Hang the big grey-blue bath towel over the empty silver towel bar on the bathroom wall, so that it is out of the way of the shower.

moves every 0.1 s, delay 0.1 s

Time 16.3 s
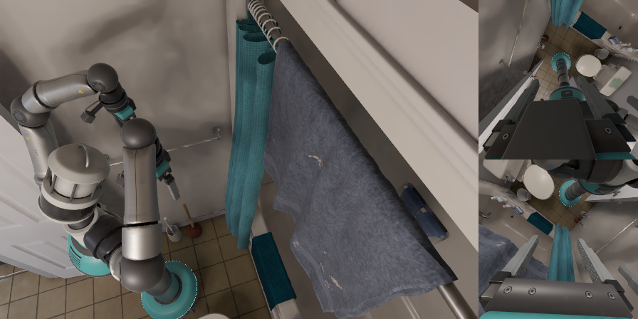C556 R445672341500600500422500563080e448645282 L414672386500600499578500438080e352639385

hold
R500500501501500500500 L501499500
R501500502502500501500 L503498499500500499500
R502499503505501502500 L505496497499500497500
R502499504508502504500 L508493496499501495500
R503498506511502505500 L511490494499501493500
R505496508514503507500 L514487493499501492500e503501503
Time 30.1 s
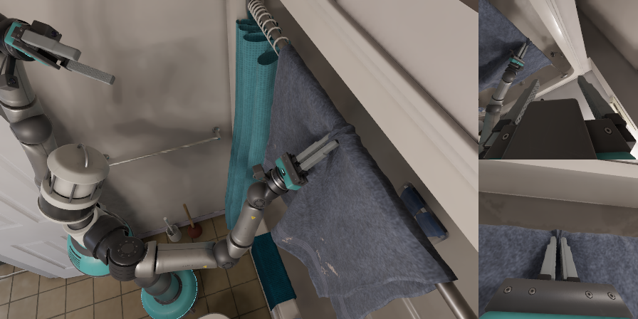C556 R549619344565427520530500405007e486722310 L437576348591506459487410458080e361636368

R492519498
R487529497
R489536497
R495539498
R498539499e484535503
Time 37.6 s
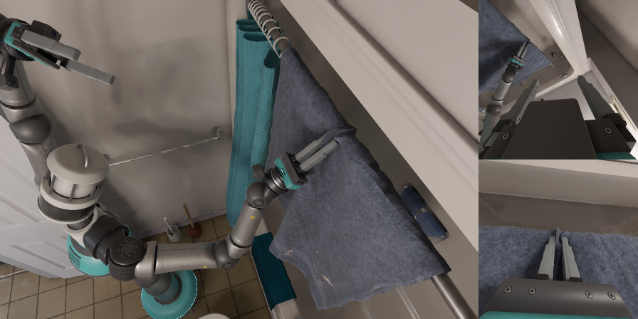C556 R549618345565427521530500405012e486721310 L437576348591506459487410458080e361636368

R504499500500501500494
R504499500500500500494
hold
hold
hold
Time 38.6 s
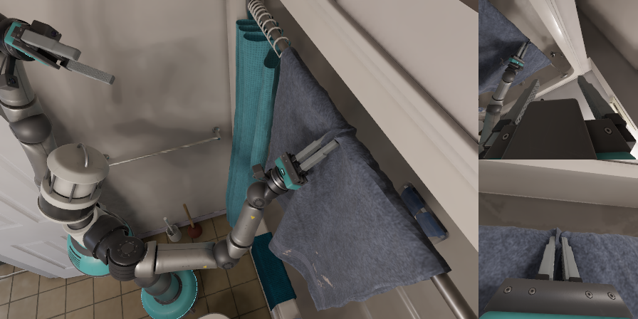C556 R549618345565426521530500405011e486721310 L437576348591506459487410458080e361636368

hold
hold
hold
hold
hold
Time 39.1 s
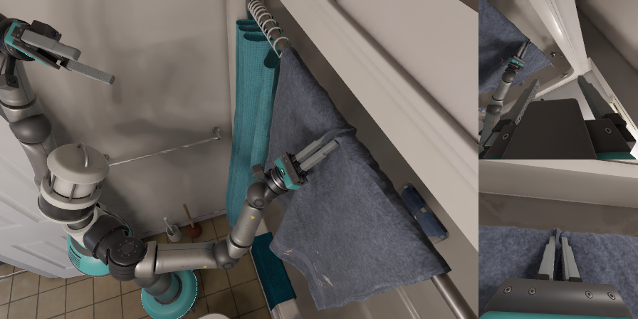C556 R549618345565426521530500405011e486721310 L437576348591506459487410458080e361636368

hold
hold
hold
hold
hold
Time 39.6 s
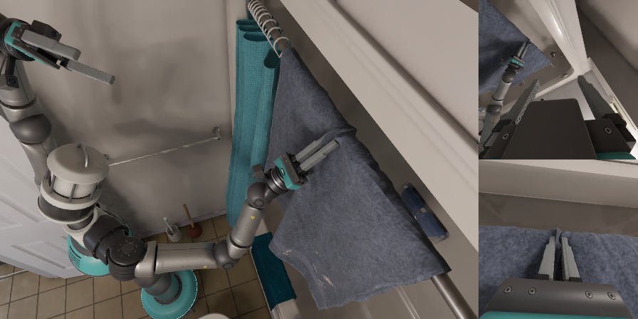C556 R549618345565426521530500405011e486721310 L437576348591506459487410458080e361636368

hold
hold
hold
hold
hold
hold
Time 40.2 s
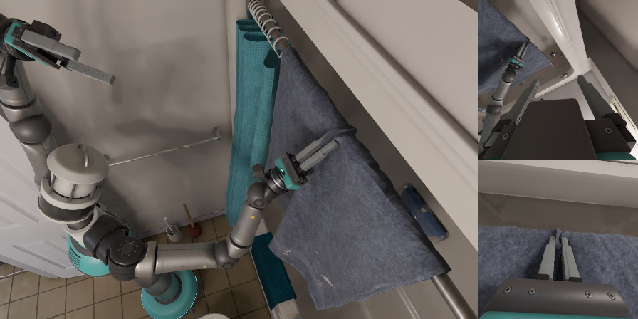C556 R549618345565426521530500405011e486721310 L437576348591506459487410458080e361636368

hold
R500501500500500501500
R494504500500499501500
R484509501500497502495
R472514501501496503495e497517491
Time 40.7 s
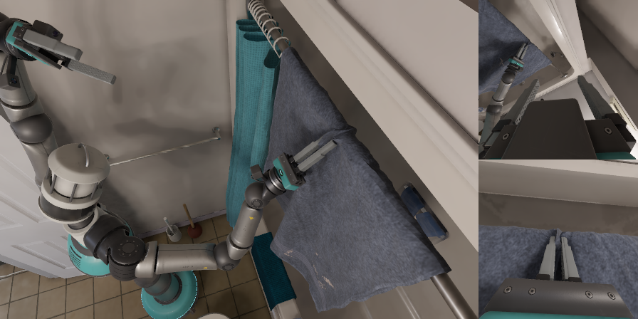C556 R544621345566428522533501406010e486723308 L438576348591506459487410458080e361636368

R462522502500495504495e495522488 Le502501498
R459530504498493506500e493525482
R464539506496492508500e491525478 Le498499502
R471547509495493510500
R479552511493493511500
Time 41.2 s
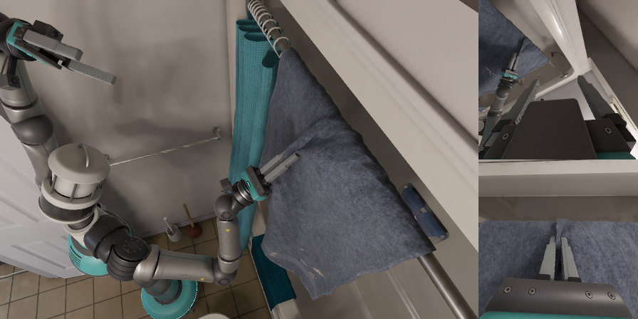C556 R527639347571438533543502410009e482736298 L438576348591506459487410458080e361636368

R486556513492493512500e485525480
R492558513492494511500
R496558513493495510500
R498557512493495510500e478526484
R499557512494494510500e475526485
